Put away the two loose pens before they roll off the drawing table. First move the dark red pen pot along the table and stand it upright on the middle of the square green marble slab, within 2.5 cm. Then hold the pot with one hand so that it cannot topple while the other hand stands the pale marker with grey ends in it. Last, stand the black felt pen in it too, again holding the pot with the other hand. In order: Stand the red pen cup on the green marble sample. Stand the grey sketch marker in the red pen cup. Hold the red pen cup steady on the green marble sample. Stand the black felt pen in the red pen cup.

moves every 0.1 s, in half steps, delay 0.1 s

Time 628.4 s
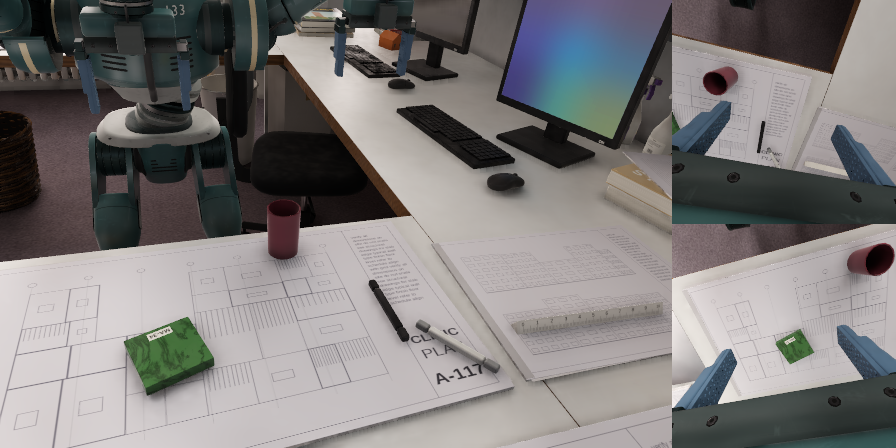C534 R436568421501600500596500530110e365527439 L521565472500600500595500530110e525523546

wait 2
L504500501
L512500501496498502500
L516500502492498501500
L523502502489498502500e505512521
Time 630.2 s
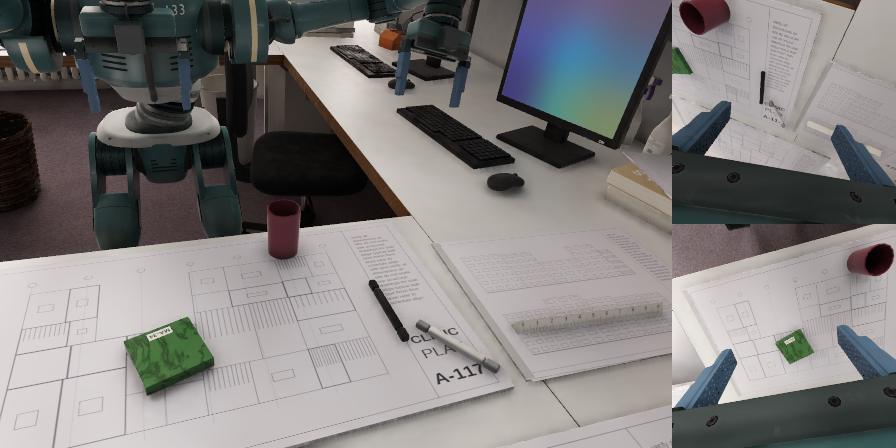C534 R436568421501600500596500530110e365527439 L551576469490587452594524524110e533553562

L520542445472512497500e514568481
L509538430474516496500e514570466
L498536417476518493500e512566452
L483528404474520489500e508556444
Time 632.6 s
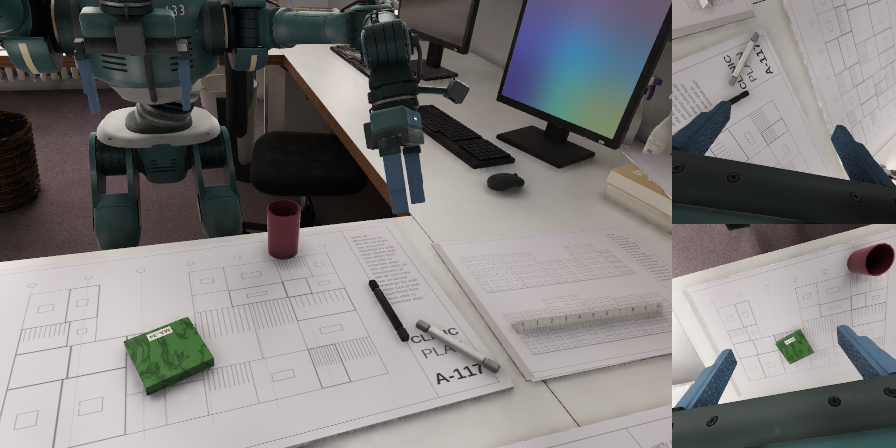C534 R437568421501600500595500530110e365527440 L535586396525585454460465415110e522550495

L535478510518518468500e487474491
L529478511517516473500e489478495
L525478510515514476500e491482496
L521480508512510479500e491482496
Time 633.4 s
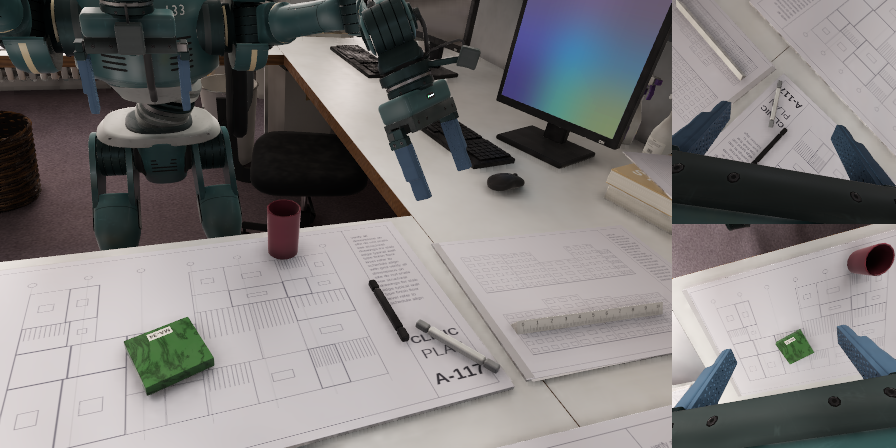C534 R437568421501600500596500530110e365527439 L546577400545582464438500422110e517541493

hold
hold
hold
R503514510507506497500 L500510500500500500460
R506532522513512495500 L500522500500500500460
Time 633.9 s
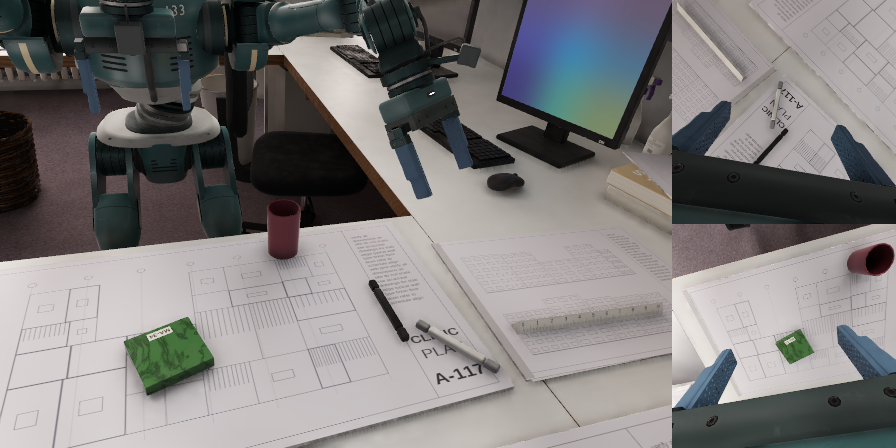C534 R437569421501600500596499529110e364528439 L546577400545582464438500422110e517542493

R512546531519516494500 L500532500500500500460
R518554537523520492500 L500538500500500500460
R521554540527524490500 L500540500500500500460
R522552538527524490500 L500540500500500500460
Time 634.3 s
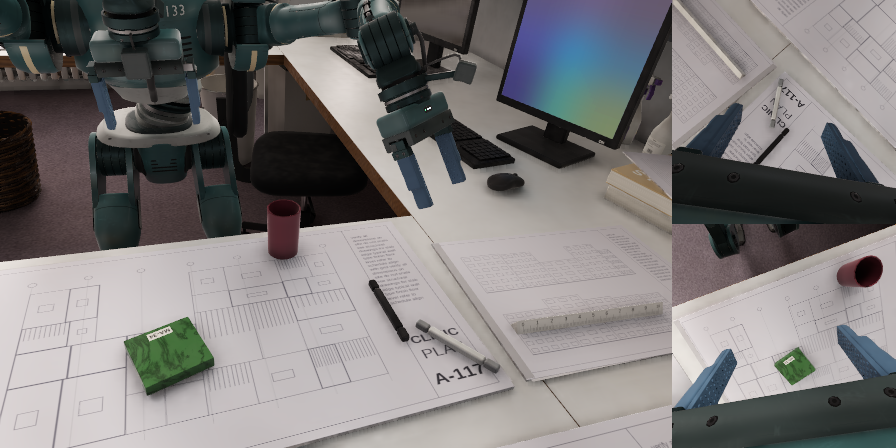C534 R440579428507599515598491515110e362535435 L546585400545582464438500422078e519545493

R525550537527524490500 L499540502500500500465
R526548536527524490500 L499540502
R527546531524524490500e494532488 L500540500
R526544529524522490500 L500540500
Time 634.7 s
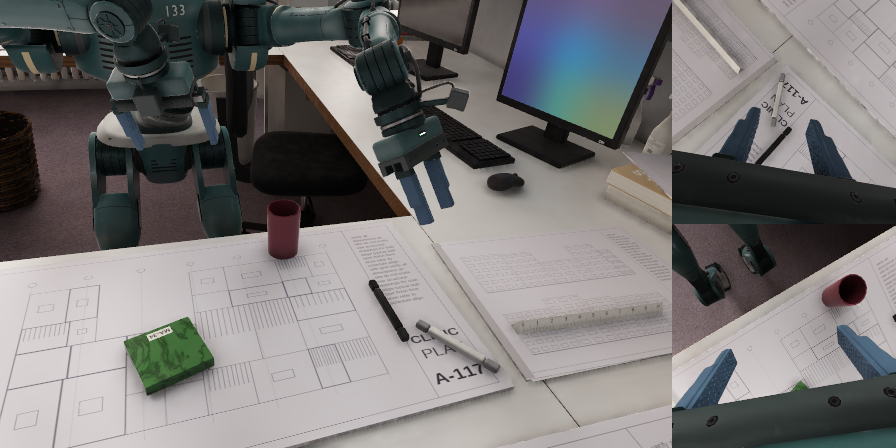C534 R444588435517594531598483497110e361542432 L546592400545582464438500422046e520548494

R529540528527522490500 L500540500
R530538524527524490500 L500538500
R530536519525524489500 L500540500e501512498
R530532519525524489500 L500540500e500510497
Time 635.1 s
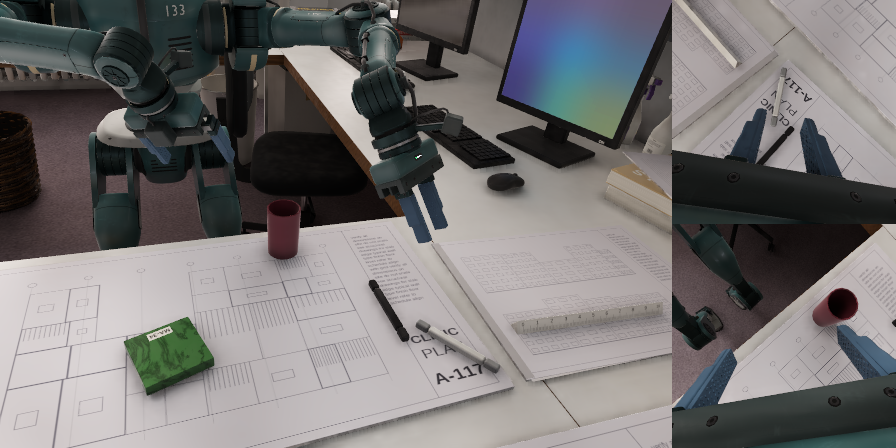C534 R451597441530584544595479476110e360550430 L546601400545582465438500422038e521551493

R533532516526522491500 L497540500
R532530513526522491500 L497540500
R533530509525524489500 L500540500
R531528505525524489500 L500540500
